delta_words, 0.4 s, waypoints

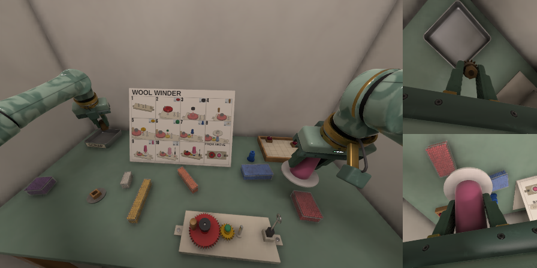R 260 272 254, 5 94 33, -99 1 14, 44. L -433 333 543, -12 95 30, 90 -2 43, 21. Base. Head 20 35. Camera 451, 0 58 81, 100 0 0

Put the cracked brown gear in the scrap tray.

R right 0 close 10 L left 41 down 36 away 23 tipaway 1 ccw 5 close 10 B500500500 E499500
